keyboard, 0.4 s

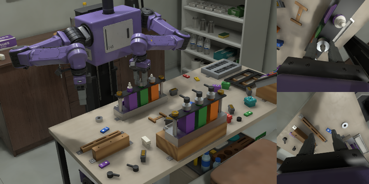R -275 725 1313, 0 100 0, -14 0 99, 50. L -22 771 1542, 0 100 0, -85 0 52, 34. Base. Camera 926, -2 47 88, 100 5 0

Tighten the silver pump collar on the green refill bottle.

L> q46 z13
